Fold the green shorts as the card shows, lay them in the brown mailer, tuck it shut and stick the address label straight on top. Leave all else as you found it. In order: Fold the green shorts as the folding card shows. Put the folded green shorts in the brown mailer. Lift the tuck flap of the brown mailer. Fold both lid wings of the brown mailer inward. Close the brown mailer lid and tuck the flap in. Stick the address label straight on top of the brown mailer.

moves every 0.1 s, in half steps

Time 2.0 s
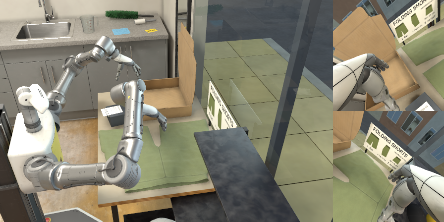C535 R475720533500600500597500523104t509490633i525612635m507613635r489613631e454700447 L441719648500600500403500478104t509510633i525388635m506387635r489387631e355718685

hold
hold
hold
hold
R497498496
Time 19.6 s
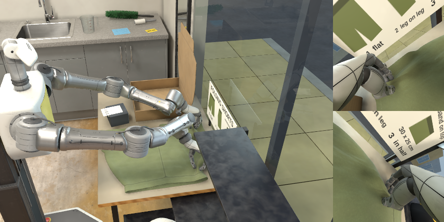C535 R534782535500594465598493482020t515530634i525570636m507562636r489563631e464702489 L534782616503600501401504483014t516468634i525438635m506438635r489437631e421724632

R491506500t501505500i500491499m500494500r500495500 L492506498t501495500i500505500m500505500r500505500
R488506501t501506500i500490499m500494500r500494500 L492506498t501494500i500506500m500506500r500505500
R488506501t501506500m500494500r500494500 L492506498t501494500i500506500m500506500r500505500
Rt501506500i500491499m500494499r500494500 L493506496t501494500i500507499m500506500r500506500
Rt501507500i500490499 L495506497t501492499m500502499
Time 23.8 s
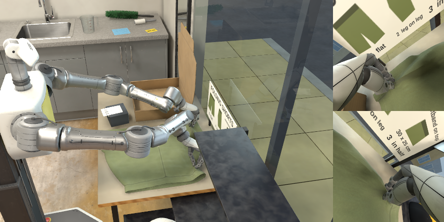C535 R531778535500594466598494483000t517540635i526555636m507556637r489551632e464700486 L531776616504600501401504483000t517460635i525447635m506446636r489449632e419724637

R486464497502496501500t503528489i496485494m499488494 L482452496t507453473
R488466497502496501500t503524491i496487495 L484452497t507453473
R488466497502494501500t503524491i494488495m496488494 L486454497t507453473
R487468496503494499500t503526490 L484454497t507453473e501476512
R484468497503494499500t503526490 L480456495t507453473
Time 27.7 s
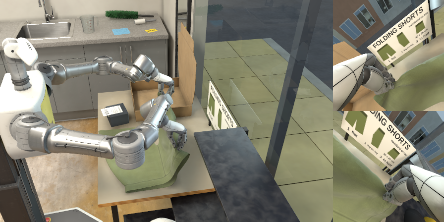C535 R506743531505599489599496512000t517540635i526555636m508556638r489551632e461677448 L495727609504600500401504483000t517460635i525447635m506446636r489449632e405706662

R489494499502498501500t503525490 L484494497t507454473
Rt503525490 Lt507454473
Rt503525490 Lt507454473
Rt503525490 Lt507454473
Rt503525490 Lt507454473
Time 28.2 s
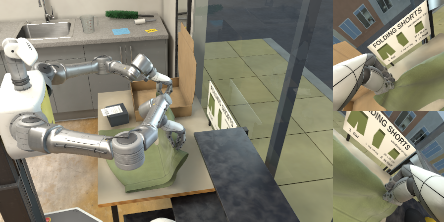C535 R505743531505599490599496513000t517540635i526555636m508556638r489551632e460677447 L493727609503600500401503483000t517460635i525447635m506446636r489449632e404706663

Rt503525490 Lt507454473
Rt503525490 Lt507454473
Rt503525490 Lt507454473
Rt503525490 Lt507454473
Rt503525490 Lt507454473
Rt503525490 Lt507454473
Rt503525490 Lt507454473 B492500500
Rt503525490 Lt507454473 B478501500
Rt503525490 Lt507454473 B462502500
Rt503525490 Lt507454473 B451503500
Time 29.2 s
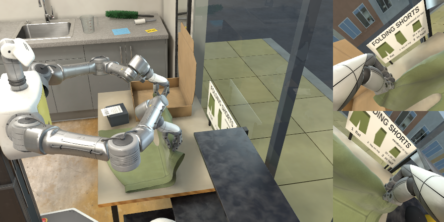C535 R498744529504599490599497513000t517540635i526555636m508556638r489551632e452676446 L486728607502600500401502483000t517460635i525447635m506446636r489449632e396706661

Rt503525490 Lt507454473 B447503501
Rt503525490 Lt507454473 B450503501
Rt503525490 Lt507454473 B460502500
Rt503525490 Lt507454473 B476502500
Rt503525490 Lt507454473
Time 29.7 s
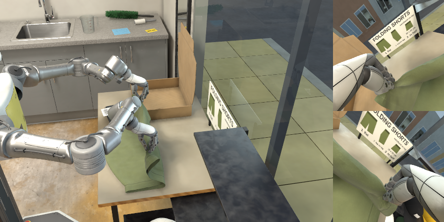C535 R473742525505599490599496513000t517540635i526555636m508556638r489551632e430677442 L461726603504600500402504483000t517460635i525447635m506446636r489449632e374706657

Rt503525490 Lt507454473
Rt503525490 Lt507454473
Rt503525490 Lt507454473
Rt503525490 Lt507454473
Rt503525490 Lt507454473
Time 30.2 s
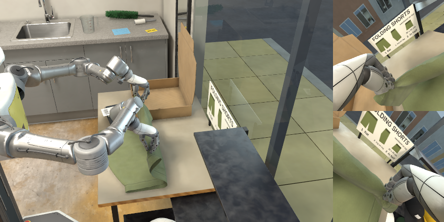C535 R475743526505599490599496513000t517540635i526555636m508556638r489551632e430676442 L463727604503600500401503483000t517460635i525447635m506446636r489449632e374706658

Rt503525490 Lt507454473
Rt503525490 Lt507454473
Rt503525490 Lt507454473
Rt503525490 Lt507454473
Rt503525490 Lt507454473
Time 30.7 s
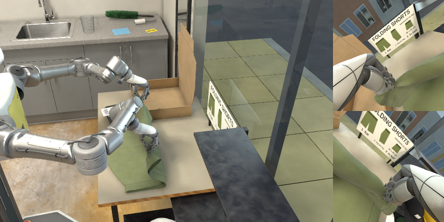C535 R475743526505599490599497513000t517540635i526555636m508556638r489551632e430677442 L463727604503600500401503483000t517460635i525447635m506446636r489449632e374706657

Rt503525490 Lt507454473
Rt503525490 Lt507454473
Rt503525490 Lt507454473
Rt503525490 Lt507454473
Rt503525490 L496500500t507454473
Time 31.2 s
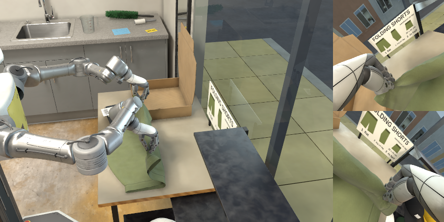C535 R475743526505599490599496513000t517540635i526555636m508556638r489551632e430677442 L463727604503600500401503483000t517460635i525447635m506446636r489449632e374706657

R494502499502500496500t503525490 L486504497502500496500t507454473
R489506499503502495500t503525490 L475508497501500494500t507454473
R484510497502502492500t503525490 L464516496501500489500t507454473
R482512496503502488500t503525490 L456522494502500487500t507454473
R479516497503504488500t503525490 L453526492503500486500t507454473
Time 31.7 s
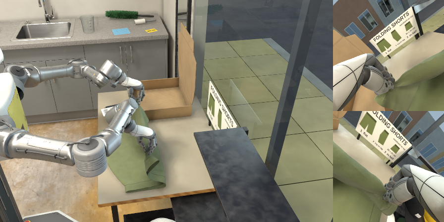C535 R473745525509599491599492512000t517540635i526555636m508556638r489551632e430678441 L457730603509600501402509483000t517460635i525447635m506446636r489449632e368711661

R478518496503504488500t503525490 L455528491503500486500t507454473
R478520496503504488500t503525490 L457530492502500487500t507454473
R479520497503504488500t503525490 L457530492502500487500t507454473
R479520497503502488500t503525490 L459532493503502488500t507454473
R478520496503502488500t503525490 L461534494503502488500t507454474
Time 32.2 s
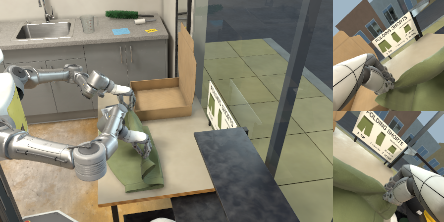C535 R468750525521598495598479508000t517540635i527555636m508556638r489551632e430682440 L446739601523597504404523484000t517460635i525447635m506446636r489449632e358721664

R478522496505504489500t503525490 L461534494501500489500t507454474
R475524497505504489500t503525490 L461534492500500491500t507454474e466530506
R476526495503504490500t503525490 L463536493502500492500t507454473e467528504
R476524495503504490500t503525490 L465540494502500492500t507454473e464532500
R475526497503504490500t503525490 L465540494502500492500t507454473
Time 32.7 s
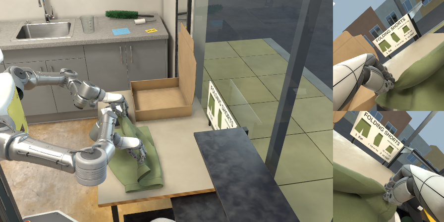C535 R463757524530595498595470503000t517541635i527555636m508556638r489551632e430688441 L437748600531595505406532484000t517459635i525447636m506446636r489449632e348729665

R473530496504504491500t503525491 L468540493502500492500t507454473
R476530495504506491500t503525491 L471542495502500492500t507454473
R478530494502504492500t503525491 L473544496501500494500t507454473
R481530497501502494500t503525491 L478544496t507454473
R484530497502502496500t503525490 L479544497t507454473e475520497
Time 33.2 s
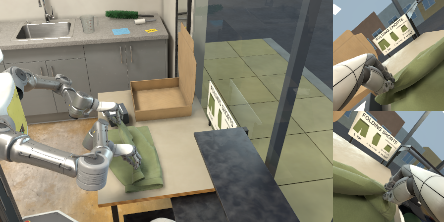C535 R457765523537593499593463499000t517541635i527555636m508557638r489551632e430697443 L430760599537593506409537485000t517459635i525447636m506446636r489449632e338738663

R487530496t503525490 L482546496t507454473e477518497
R487532496t503525490e505508513 L482546496t507454473e476520495
R487528498t503525490e509492522 L486542497t507454473e478520494
R491522500t503525490e510486525 L487536498t507454473e483514494
R494518499t503525490e508488520 L492526498t507454473
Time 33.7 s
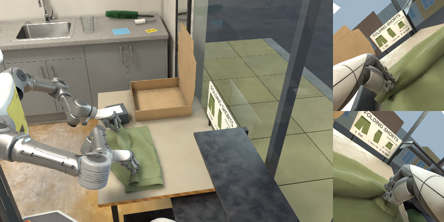C535 R454773522538593500593462498000t517541635i527555636m508557638r489551632e431698447 L426772598537593506408537485000t517459635i525447636m506446636r489449632e332743662

R495512497t503525490e505494513 L495516497t507454473
R497506496t503525490e502498505 L496508498t507454473
Rt503525490e501496503 Lt507454473
Rt503525490 Lt507454473
Rt503525490 Lt507454473
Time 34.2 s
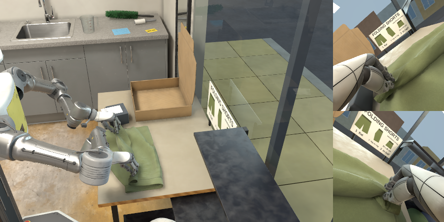C535 R454775522537593499593463498000t517541635i527555636m508557638r489551632e431697449 L425774598537593506408537485000t517459635i525447636m506446636r489449632e331744662

Rt503525490 Lt507454473
Rt503525490 Lt507454473
Rt503525490 L500498500501500498500t507454473
Rt503525490 Lt507454473
Rt503525490 L500500500t507454473
Rt503525490 Lt507454473
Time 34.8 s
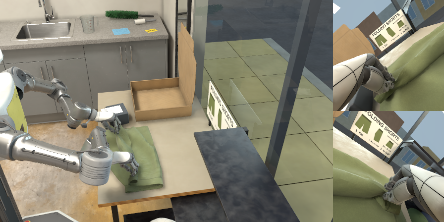C535 R454775522537593499593463498000t517541635i527555636m508557638r489551632e431697449 L426774598537593506409538485000t517459635i525446636m506446636r489449632e331744662

Rt503525490 Lt507454473
Rt503525490 Lt507454473
R499494497t503525490 L501490498t507454473
R503488499t503525490 L505480498t507454473
R508478502499500497500t503525490 L509468500501500498500t507454473
R513472502500500496500t503525490 L515456501t507454473
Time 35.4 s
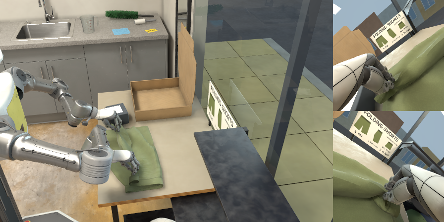C535 R455772523538592499592462498000t517541635i527555636m508557638r489551632e431695449 L428770598538592507409538485000t517459635i525446636m506446636r489449632e333743662

R515468501t503525490 L519450503499500497500t507454473
R517466502t503525490 L521448502t507454473e532476507
R517468502500500496500t503525490 L523450503502500496500t507454473e534474508
R517470502t503525490 L525452503502500496500t507454473e533476505
R519470503500498496500t503525490 L526452502500500496500t507454473e530478502
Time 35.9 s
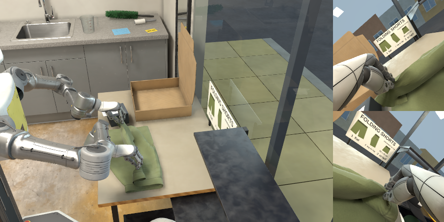C535 R461764523541591499591459498000t517541635i527555636m508557638r489551632e432690448 L434757599540592507410540485000t517459635i525446636m506446636r489449632e340738663

R521470502500498496500t503525490 L528452502500500496500t507454473
R521470502500498496500t503525490 L528452502502500496500t507454473
R521470502500498496500t503525490 L530454503502500496500t507454473
R521472502500498496500t503525490 L531454504501500494500t507454473
R523472503502498496500t503525490 L533456505t507454473
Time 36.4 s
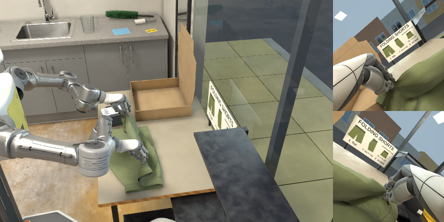C535 R466758524544590500590456500000t517541635i527555636m508557638r489551632e432684447 L442746600543590507411543485000t517459635i526446636m506446636r489449632e347732664

R525474503502498496500t503525490 L535458506500500496500t507454473
R525476503500498496500t503525490 L538460505501500494500t507454473e530474499
R525478503500498496500t503525490 L538466505t507454473
R527480504500498496500t503525490 L538470505502500496500t507454473
R527480504500498496500t503525490 L539472506502500496500t507454473
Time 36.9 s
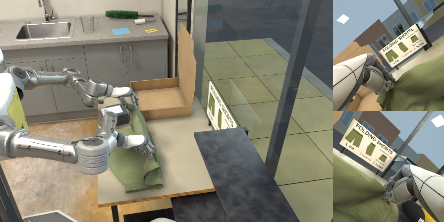C535 R475751526547588501588453502000t517541635i527555636m508557638r489551632e431681446 L454736602546588508413547485000t517459635i526446636m506446636r489449632e355726663

R528482502t503525490 L541472507t507454473
R528482502501496498500t503525490 L544474506499500497500t507454473
R530484503501496498500t503525490 L546478507500500496500t507454473
R531484504502498496500t503525490 L548480506t507454473
R531486504502498496500t503525490 L548480506t507454473e528482489
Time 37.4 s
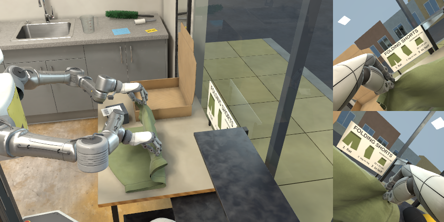C535 R483747527549587502587451503000t517541635i527555636m508557638r489551632e431678446 L467731604548588508414548485000t517459635i526446636m506446636r489449632e361723660

R530488503t503525490 L547482508t507454473
R528490502499498497500t503525490 L541486507500500496500t507454473
R521492503t503525490 L533490505t507454473
R514492503t503525490 L524494505t507454473
R506494501t503525490 L513494502t507454473
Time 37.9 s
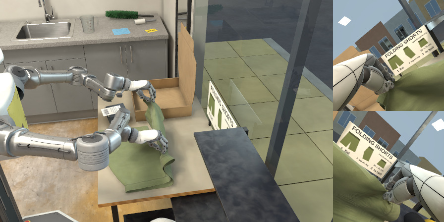C535 R490746528550587502587450505000t517541635i527555636m508557638r489551632e431677447 L477729606549587508414550485000t517459635i526446636m506446636r489449632e367721658

Rt503525490 Lt507454473
R498498499t503525490 L498496499t507454473
Rt503525490 Lt507454473
R498498499t503525490 Lt507454473
Rt503525490 Lt507454473
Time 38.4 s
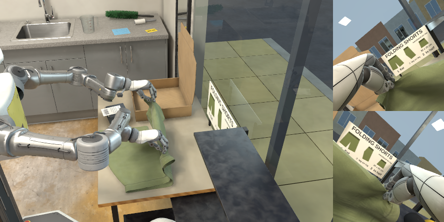C535 R490746528550587502586450505000t517541635i527555636m508557638r489551632e431677447 L477729606549587508415550485000t517459635i526446636m506446636r489449632e367720657

Rt503525490 Lt507454473
Rt503525490 Lt507454473
Rt503525490 Lt507454473
Rt503525490 Lt507454473
Rt503525490 Lt507454473
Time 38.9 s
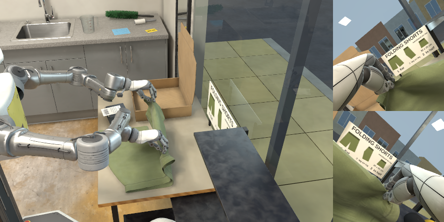C535 R490746528550587502586450505000t517541635i527555636m508557638r489551632e431677447 L477729606549587508415550485000t517459635i526446636m506446636r489449632e367721657

Rt503525490 Lt507454473
Rt503525490 Lt507454473
Rt503525490 Lt507454473
Rt503525490 Lt507454473
Rt503525490 Lt507454473
